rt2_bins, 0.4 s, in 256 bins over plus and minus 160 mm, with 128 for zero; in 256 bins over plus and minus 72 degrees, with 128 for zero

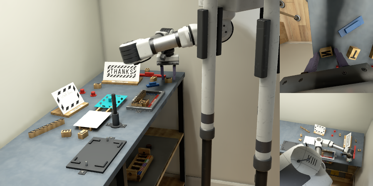R 637 -28 27, -1 0 -100, 61 79 0, 48. Base. Camera -885 1020 681, 81 -46 -37, -52 -85 -6

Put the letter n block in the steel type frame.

0 128 127 126 128 128 128 202 128 128 128
